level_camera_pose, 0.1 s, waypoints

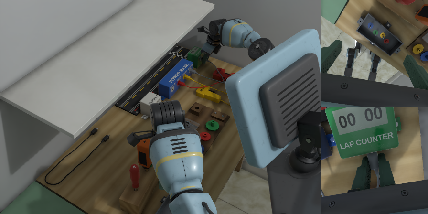R 223 1039 1410, -20 97 14, 53 -1 84, 15. L 14 807 587, 0 100 0, 11 0 99, 110. Base. Camera 1083, 0 70 72, 100 0 0
R556760603480597514553499584015 L504702397500600500511500599110 B500500500

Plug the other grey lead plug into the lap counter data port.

R556760603481597514554499584029 B500500501
